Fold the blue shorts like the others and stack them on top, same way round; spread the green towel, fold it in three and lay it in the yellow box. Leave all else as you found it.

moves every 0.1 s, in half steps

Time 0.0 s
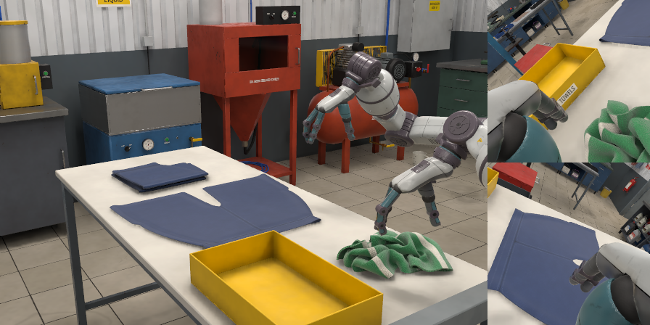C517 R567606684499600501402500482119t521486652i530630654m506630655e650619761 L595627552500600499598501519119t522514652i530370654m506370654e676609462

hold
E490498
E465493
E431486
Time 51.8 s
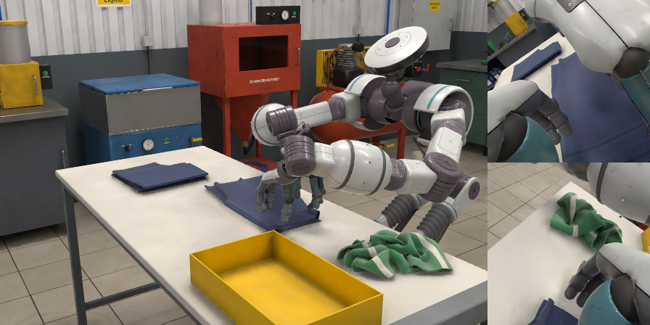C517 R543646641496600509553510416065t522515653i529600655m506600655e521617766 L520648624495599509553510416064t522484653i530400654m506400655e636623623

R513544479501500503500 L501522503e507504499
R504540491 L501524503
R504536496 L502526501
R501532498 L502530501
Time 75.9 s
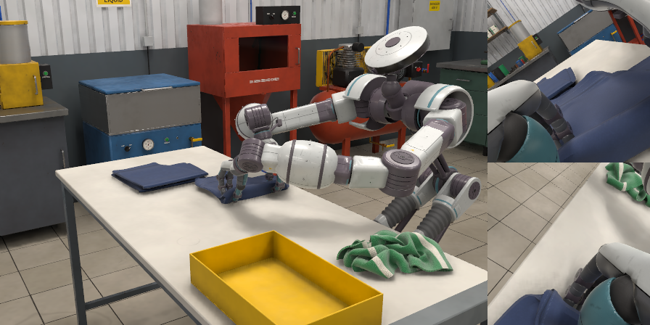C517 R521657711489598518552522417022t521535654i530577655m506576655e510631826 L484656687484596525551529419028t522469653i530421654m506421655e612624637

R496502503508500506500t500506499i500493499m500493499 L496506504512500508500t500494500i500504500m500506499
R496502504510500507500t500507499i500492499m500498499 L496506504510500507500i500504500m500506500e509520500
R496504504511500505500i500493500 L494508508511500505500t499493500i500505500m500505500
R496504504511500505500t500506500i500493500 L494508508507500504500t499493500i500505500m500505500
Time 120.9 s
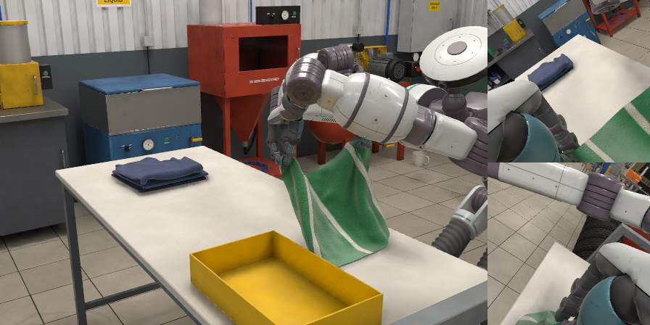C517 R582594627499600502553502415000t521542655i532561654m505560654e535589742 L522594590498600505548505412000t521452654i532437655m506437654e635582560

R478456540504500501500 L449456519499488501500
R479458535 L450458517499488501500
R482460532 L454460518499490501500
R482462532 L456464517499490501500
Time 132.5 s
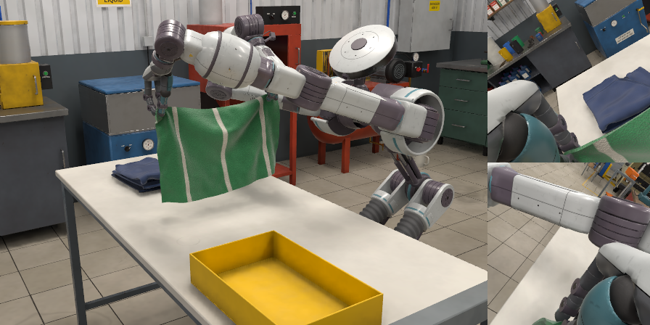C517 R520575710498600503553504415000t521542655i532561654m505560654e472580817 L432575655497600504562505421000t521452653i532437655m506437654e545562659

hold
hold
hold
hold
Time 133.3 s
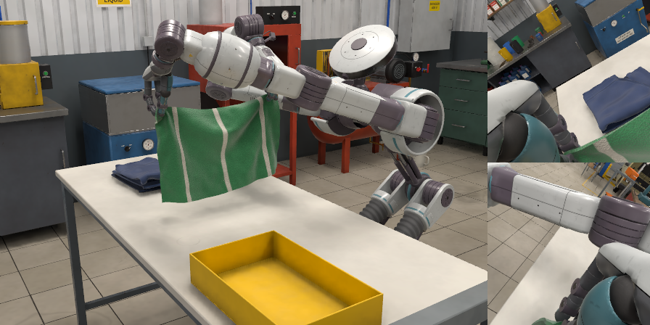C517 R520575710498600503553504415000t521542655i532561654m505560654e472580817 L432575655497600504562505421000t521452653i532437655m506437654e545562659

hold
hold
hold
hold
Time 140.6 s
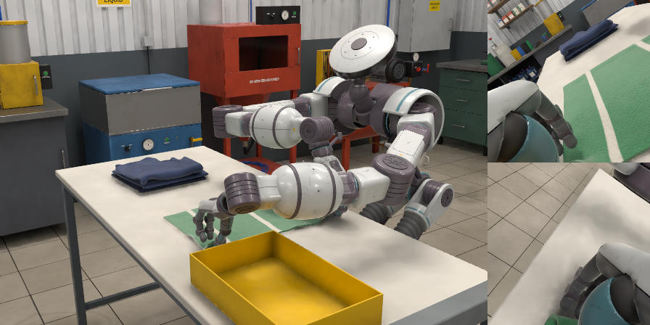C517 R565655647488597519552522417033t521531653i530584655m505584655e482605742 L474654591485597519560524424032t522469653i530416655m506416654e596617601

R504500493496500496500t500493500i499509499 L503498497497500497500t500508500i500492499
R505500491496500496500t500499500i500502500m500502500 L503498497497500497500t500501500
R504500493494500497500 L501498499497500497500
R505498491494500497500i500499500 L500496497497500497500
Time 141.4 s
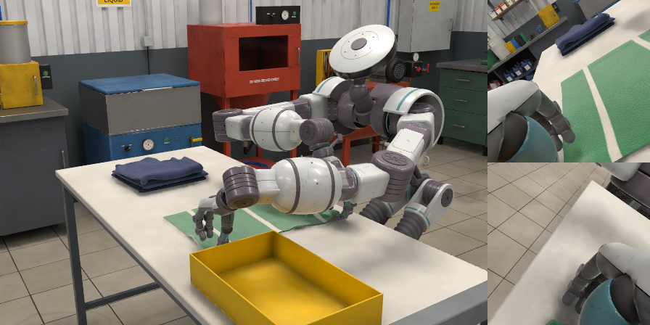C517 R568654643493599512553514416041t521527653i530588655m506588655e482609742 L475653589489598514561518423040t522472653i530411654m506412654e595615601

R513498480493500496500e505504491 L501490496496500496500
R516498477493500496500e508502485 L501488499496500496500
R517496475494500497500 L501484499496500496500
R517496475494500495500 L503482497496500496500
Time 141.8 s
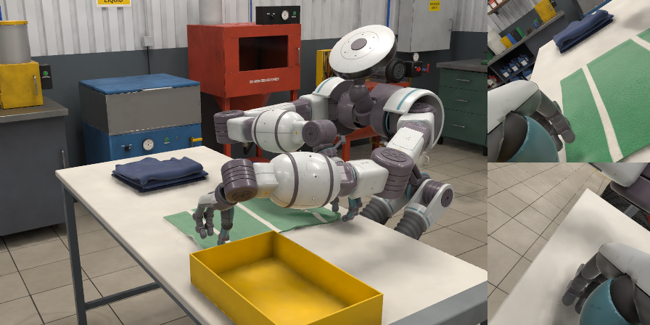C517 R571654637495600508553509416041t521527653i530588655m506588655e483610739 L476650588492599511561514422040t522472653i530412654m506412654e594612601

R513494477494500495500 L501480496496500496500
R509494484494502497500 L501482499496500496500e500478500
R507488490494504497500 L499478501496496496500
R505482491494508497500 L499472501497492497500
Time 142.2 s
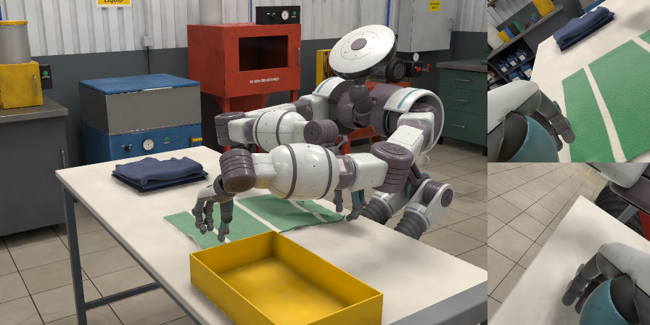C517 R573652634498600504552504414041t521527653i530588655m506588655e484611737 L476646588494600508563509423040t522472653i530412654m506412654e594608601

R502472491496510499500 L499470504497490497500
R501462493496510499500 L497466503497488497500
R498454493497510497500 L497464503497488497500
R497450494499510499500e499468499 L497462506499490499500
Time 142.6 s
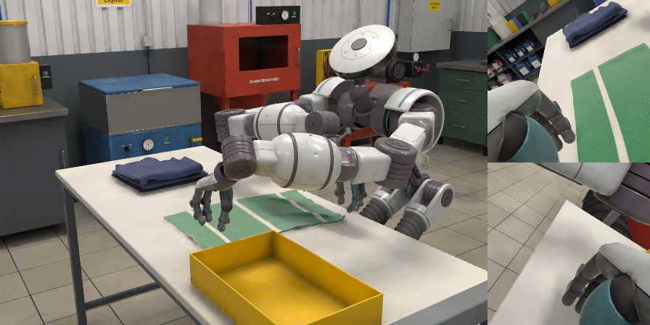C517 R573644632500600501545502411041t521527653i530588655m506588655e484608737 L475639589496600505569507428040t522472653i530412654m506412654e596605600

R497448494497508500500e500462497 L497460506497490500500
R497448494497508500500e499466501 L497460506497492500500
R497468497 L497474503499494499500
R499488499499502499500
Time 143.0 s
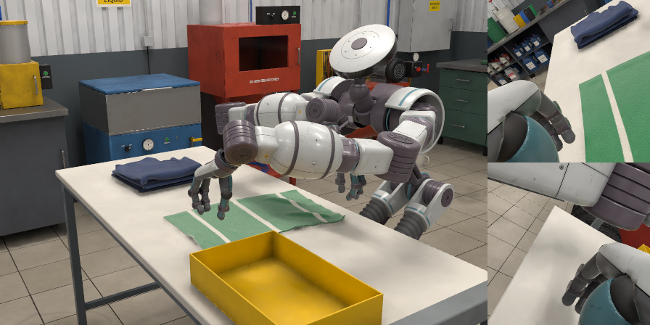C517 R573635632500600500541500409041t521527653i530588655m506588655e484601737 L475632590496600504573505432040t522472653i530412654m506412654e597600599

hold
hold
hold
hold
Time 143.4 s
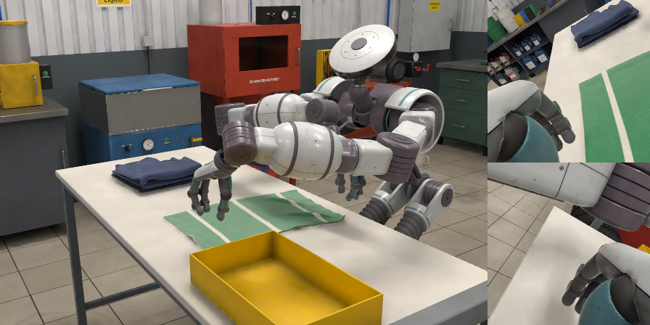C517 R573635631500600500541500409041t521527653i530588655m506588655e484602737 L475633590496600504573505432040t522472653i530412654m506412654e597601599

R501498501 L503498500
L503498500
hold
hold
hold
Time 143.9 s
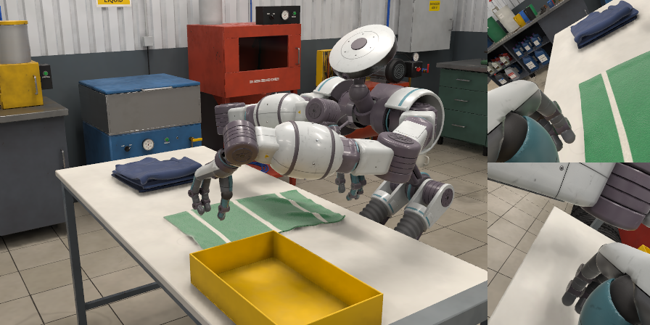C517 R573635631500600500541500409041t521527653i530588655m506588655e484602737 L475632590496600504573505432040t522472653i530412654m506412654e597600599

R474498511500506500500t500497500i500504500m500503500 L499500501500494500500t500504500i500497500m500497500
R447496522500514500500 L499500501500488500500
R429494527500520500500m500503500 L497500503499482499500m500497500
R425494529500520500500e470490562 L496502504499480499500
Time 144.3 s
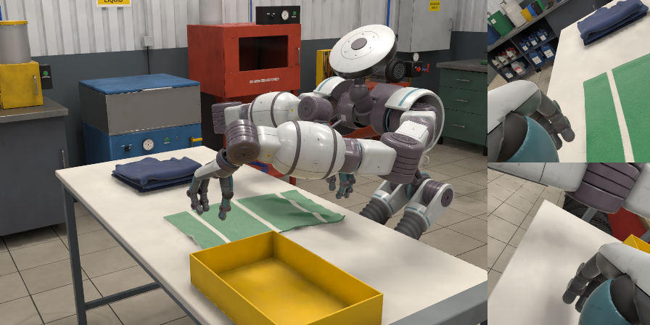C517 R564634635500600499533499406046t521525653i530592655m506591655e480602744 L475632590496600503578505438046t522475653i530409654m506409654e600601598

R419496529501522501500 L499502501499480499500e522492491
R415496531501522501500 L500502500500478497500
R412496531500524500500 L497500503501478499500
R408496530500526500500 L497504503500476500500
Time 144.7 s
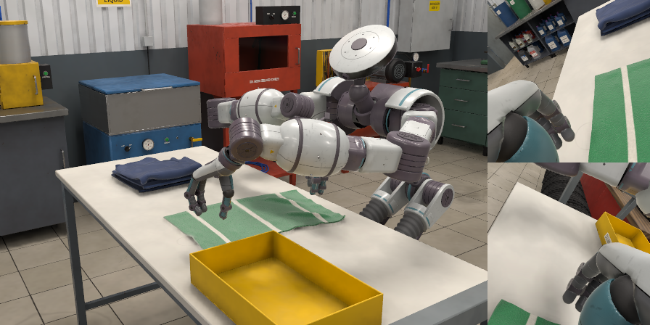C517 R546633642500600499517499401047t521525653i530592655m506592655e475601759 L474633590498600502587503451047t522476653i530409654m506408654e604599597

R405498527501526501500 L497506503499474499500
R403498526501526501500e484494562 L499506501499474499500
R401498523501528501500e486492560 L497506503499474499500
R399498522500530500500e488494557 L497504503499474499500
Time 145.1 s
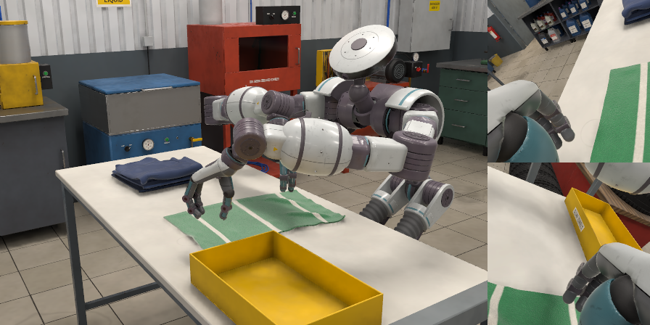C517 R526633647500600500497500400047t521525653i530592655m506592655e471600772 L474634591498600501595502469047t522476653i530409654m506408654e608598595

R400500517500530500500e492496550 L497506503499472499500e514484494
R400500514501530501500 L497508503499472499500
R403500511501530501500 L497508503499472499500
R401502507501530501500 L499508501499472499500
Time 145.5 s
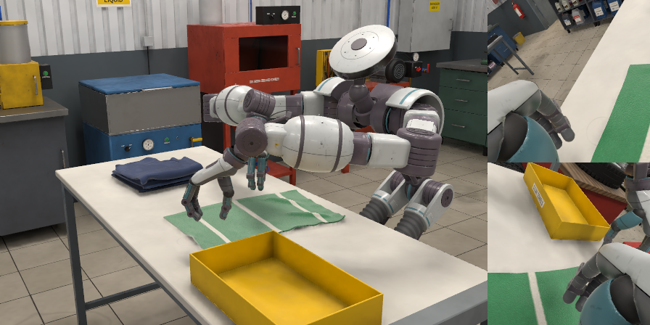C517 R504632651501600500475500403047t521525653i530592655m506592655e470600782 L473635591500600500599500489047t522476653i530409654m506408654e610595594

R404504504501530501500e498496520 L499510501500472497500
R404506502501532501500e498494517 L499512501501472499500
R408510497500532500500e499496510 L497514503500472500500
R409516496500532500500 L499514501499474499500
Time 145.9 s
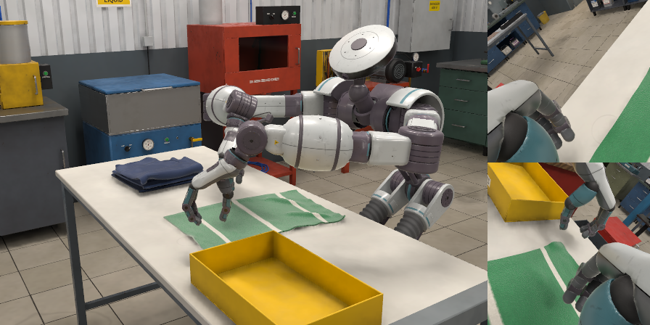C517 R484634651502600501454501411047t521525653i530592655m506592655e469600785 L473638592501600501600499510047t522476653i530409654m506408654e612594594

R411520494501530501500 L499516504500474497500
R413526494501530501500 L499518504501474499500e499488501
R419528491501528501500 L497520503499476499500
R422526488501528501500 L499518501499476499500
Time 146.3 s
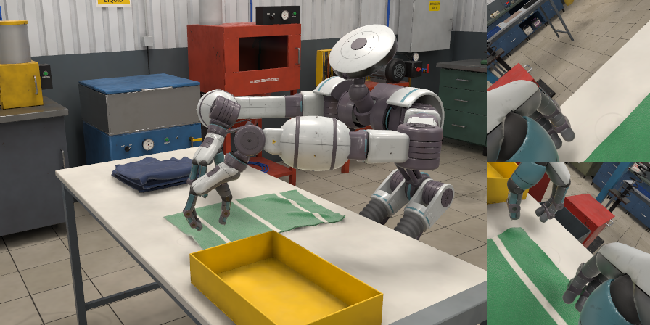C517 R466639651503600501436503423047t521525653i530592655m506592655e469601784 L473641592502600501596498528047t522476653i530409654m506408654e611592594

R426528486501526501500e502504477 L500520503500476497500
R429528486500526503500e502502477 L500520500501478499500
R436526484500524503500e503506476 L500520500500480500500
R440524483501522501500e506508470 L499518501499482499500
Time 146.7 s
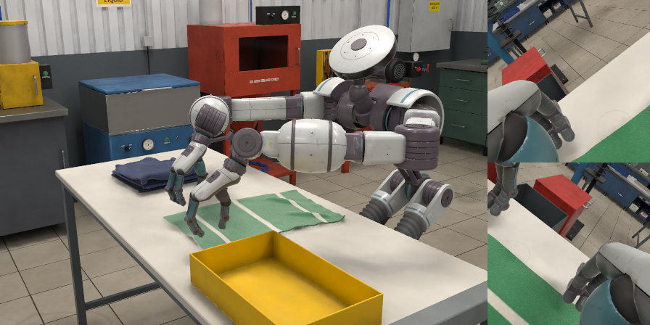C517 R450644648503600502423503437047t521525653i530592655m506592655e470603779 L473646592502600502590497544047t522476653i530409654m506408654e610592595

R445524483501520501500e506506470 L499516501499482499500
R453522484499518501500 L499514501499484499500
R473516491499510501500
L499502501500498500500
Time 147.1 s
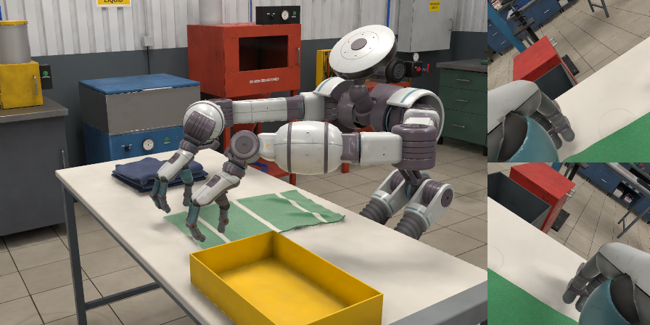C517 R441649645504600502415504447047t521525653i530592655m506592655e471604774 L472649593503600502585497553047t522476653i530409654m506408654e608592595

R501498499
hold
hold
hold
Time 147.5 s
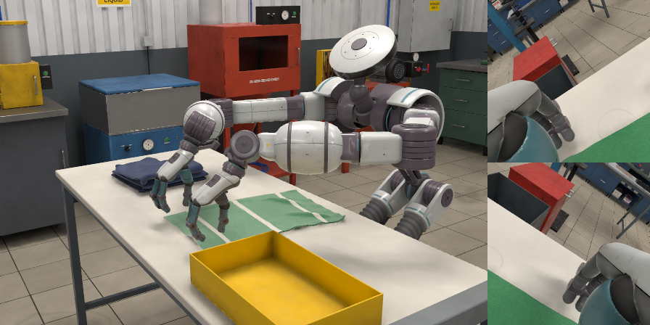C517 R441649645503600501416504447047t521525653i530592655m506592655e471604774 L472648593503600502585497553047t522476653i530409654m506408654e608592595

R499502499 L499502499
R499502499 L499502499
hold
R501502499 L500502500
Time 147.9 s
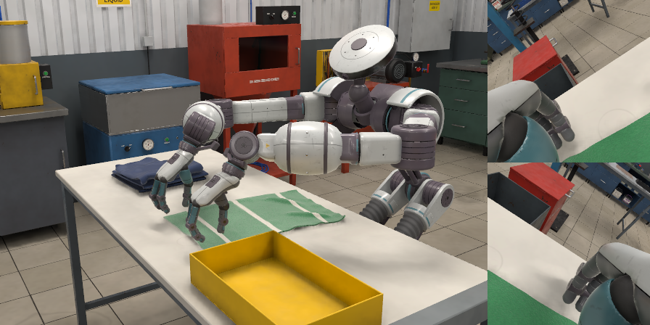C517 R441649645503600501416503447047t521525653i530592655m506592655e471604773 L472649593503600502585497553047t522476653i530409654m506408654e608592595

hold
hold
R499504501 L500504500
R499508501 L500508500
R497516503 L500514500
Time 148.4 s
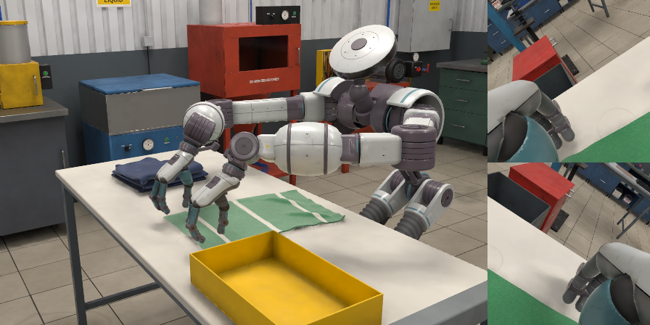C517 R441650645503600501416503447047t521525653i530592655m506592655e471605774 L472650593503600502585497553047t522476653i530409654m506408654e608593595

R494522503 L500520500
R494526503 L500524500
R494526503 L499526499
R494526503 L499524499
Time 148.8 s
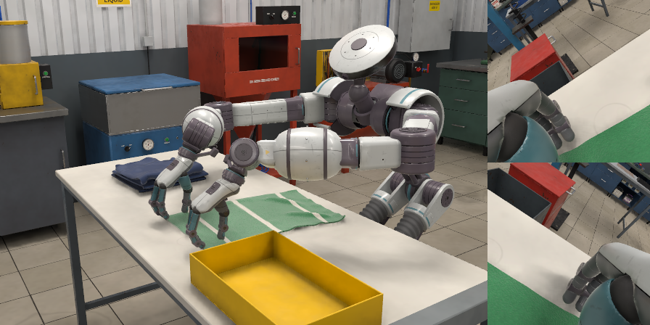C517 R440655646503600502416504447047t521525653i530592655m506592655e471608774 L472654593503600502585497553047t522476653i530409654m506408654e608595595

R494524503 L500522500e500502500
R497518503 L500516500
R497512503e499496501 L500510500
Re500496500
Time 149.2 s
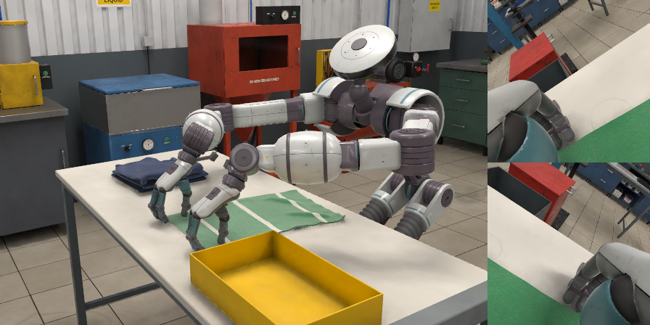C517 R439658646503600501416503446047t521524653i530592654m506592654e471609775 L472657593503600502585497553047t522476653i530409654m506408654e608596595

hold
Ri499500500
Lt500500501i500500501
Rt500502500i499499500m500498500 Lt500499500m500502500
R501510501t500504500i500496500m500495500 L501506501t500495500i500504500m500505500
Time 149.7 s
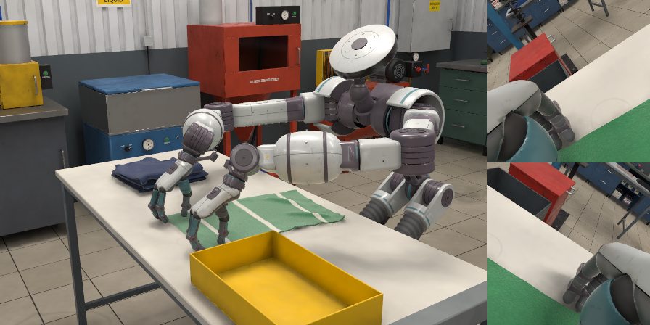C517 R439658646502600501416502446046t521525653i530592654m506591654e471608775 L472657593502600502585497553046t522475653i530409655m506409654e608596595

R504508501 L503508503i500506500
R506508503t500504500m500495500 L504508504m500505500
R506508503t500504500m500495500 L506508503t500496500i500506500m500505500
R506508503m500495500 L506508503t500496500i500508499m500505500
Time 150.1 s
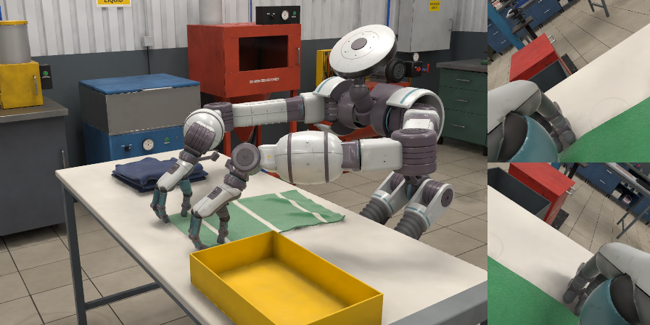C517 R440658646502600501416502447039t521529653i530592655m506584654e471608775 L473657593502600502585498553037t521471653i530411655m506416654e609596595

R506508503t500504500i500495500m500495500 L506508503501500496500t500496500i500508499m500505500
R507508504503500497500i500495500m500495500 L504508504t500496500i500508499m500505500
R507508504t500503500i500494500m500495500 L504506504t500496500i500506500m500505500
R507508504t500503500m500495500 L507506504t500496500i500506500m500505500
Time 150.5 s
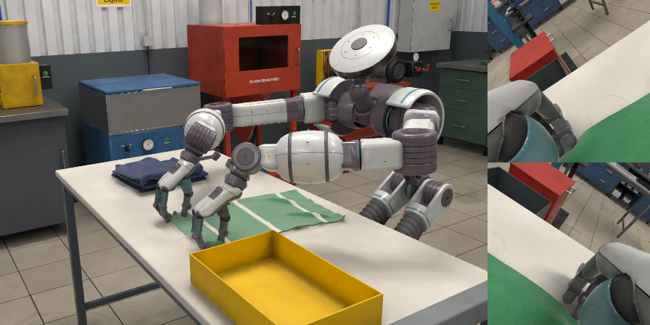C517 R441657647503600501415503447032t521533653i530592655m506578655e471608776 L474657594503600502585496553026t521466653i530418655m506422654e609595595

R507510504t500503500i500492499m500495500 L507508504t500496500i500506500m500505500
R507510504t500503500i500492499m500495500 L506508503501500499500t500496500i500508499m500505500
R507510504t500503500m500495500 L506508503t500496500i500508499m500505500
R507508504504500496500i500493500m500495500 L507508504t500496500i500508499m500505500
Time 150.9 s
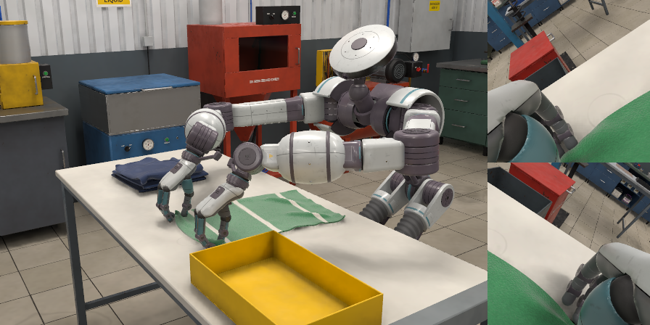C517 R442657648503600501415503447023t521537653i530589655m506572655e471609777 L475657594503600502585496553014t521461653i530424655m506428655e610596594

R507508504t500503501m500495500 L507506504t500496500i500507500m500505500
R507510504t500503500i500493499m500494499 L506506503t500496500i500506500m500505500
R507510504t500504500i500490499m500494500 L506506503t500497500i500507499m500506499
R507510504t500505500m500495500 L507508504501500496500t500496500i500510498m500506499
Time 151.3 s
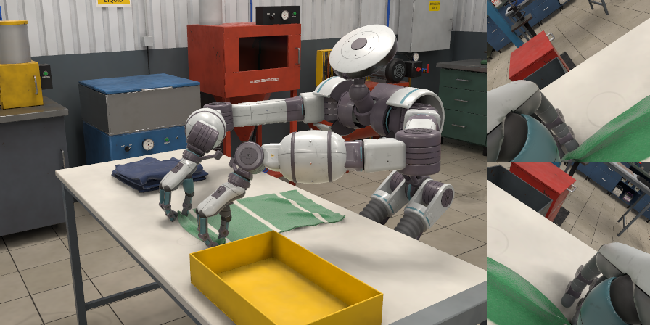C517 R443657648504600501415504447014t522541653i530585655m506566655e470609777 L476657595503600502585496553006t522457653i530428656m506433655e611596594

R507510504m500494500 Lt500495500i500509499m500506499
Rt500505500i500492499 L503506503i500508499m500506499
R504510501t499505500i500492499 Lt499498499i500505499m500502499
Rt499506499i500492499 Lt500486496i499512496m500506497
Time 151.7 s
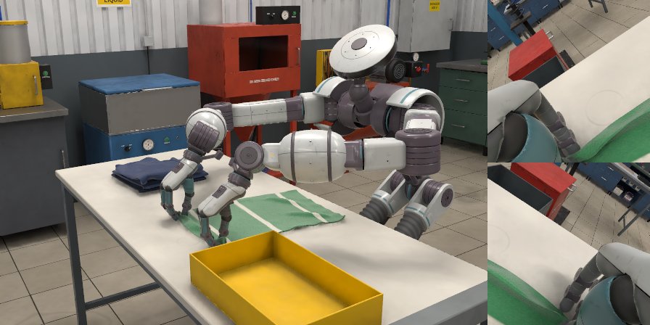C517 R443657649504600502415504447006t522544654i530577655m505564656e470609778 L477657596504600503584495553003t523457654i530432656m506435655e611595594

Rt499506500i500494500 Lt501476492i499518493m501509496
Rt499502499i500495500 Lt502468488i499522490m501512494
Ri500495500
Ri500494500 Lt502470488
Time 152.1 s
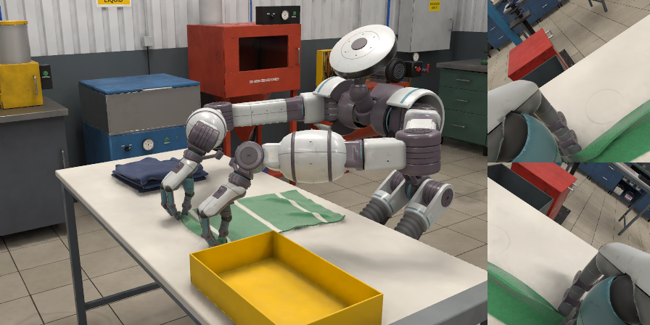C517 R444657649504600502415505447003t522545654i530571655m505564656e470609777 L477657596505600503584495553000t523455654i532435655m505436655e611595594

Ri500494499 Li497520491
Ri500493499
Ri500494500 Li494518492
Ri499495500 Li490515493
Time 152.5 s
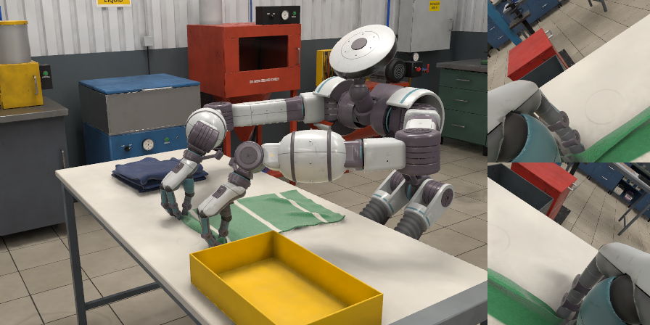C517 R444657649504600502415505447000t522544654i530566656m505564656e470609777 L477657596505600503585494553000t521454653i532436655m505436655e611595594

Li493517492
Rt500513497i499492497m501493497 Li499519491
Rt501523492i499485493m501490495
R501504501t503531488i499480491m501488494 L501502499
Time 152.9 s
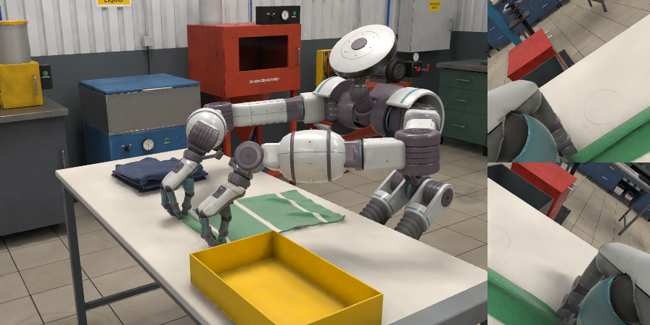C517 R444657649504600502415505447000t522546654i530565655m505563656e470609777 L477657596505600503585495553000t518454653i525435654m504436655e611595594

R501498501i499479491 L503494497499500501500
R501492501501500501500 L503488497
R504484501 L504482498t506471489
R506480503499500501500 L506480503500500503500i503520492
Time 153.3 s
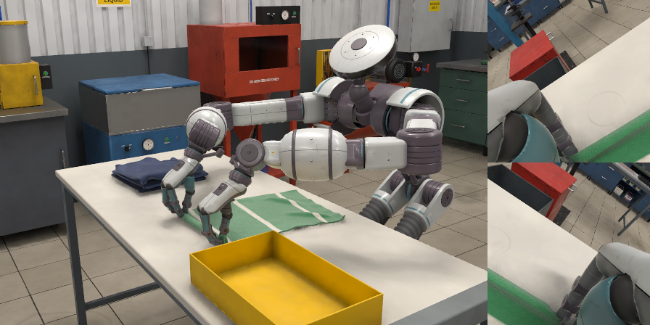C517 R444655649504600502415504447000t522546653i529565655m505561655e470608777 L477655596504600502585496553000t518454653i526435655m504436655e612595594

R506478505499500501500 L507478504
R507476507499500501500t502530488e498484509 L509476505499500501500
R510472507499500504500e498480511 L509474505497500503500e514484497
R515468511497500506500 L515472508496500504500m502512494e520480496
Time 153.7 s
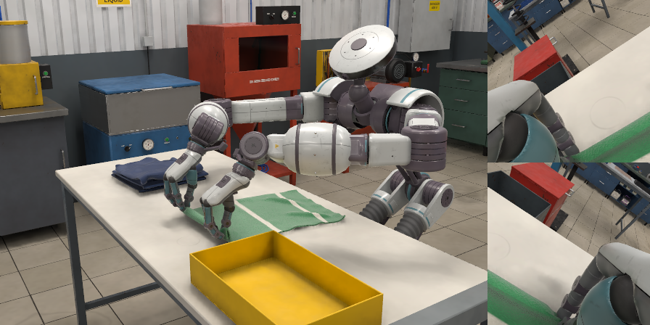C517 R446650650501600501415502447000t522547653i529565655m505561655e470605779 L479650597501600501585498553000t519454653i528435655m505436655e614593593

R520462513497500506500 L520466510496500504500e527484495
R526462519496500504500 L523462513497500506500
R531464520496500504500 L526468516497500506500i501520491
R531468520496500507500 L529470516496500507500
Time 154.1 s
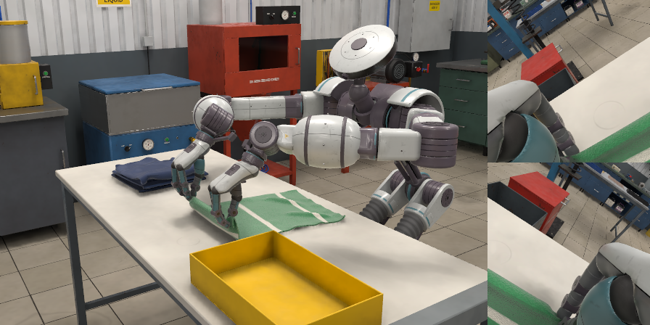C517 R452642654497600497416496447000t522547653i529565655m505561655e469602784 L484642600497600498584504553000t519454653i528435655m505436656e621590592

R535470521496500507500 L532474518495500506500
R538476524496500507500 L536478520495500506500
R541476526496500507500e498486526 L538480524496502507500e541492494
R544480529496502507500e498486526 L541484524496500507500e545494495
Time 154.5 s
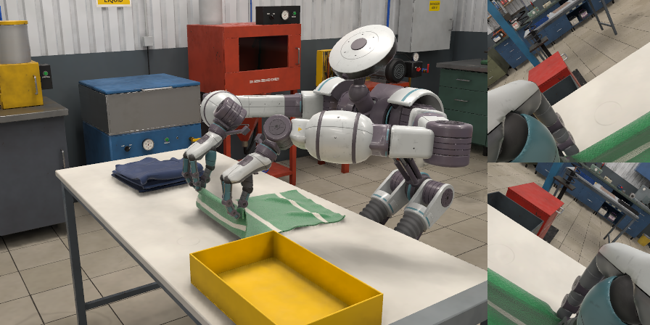C517 R460636659491599494416489447000t522547653i529565655m505561655e469600789 L491638604491599494584511553000t519454653i528435655m505436656e629589590

R547482529496500507500e500490524 L542484525496500507500e545498492
R547488529496500507500e498496523 L545490525496500507500e545502498
R547492529496500507500e500496521 L545494525496500507500e545504495
R547500529496500507500 L542500525496500507500e541506497
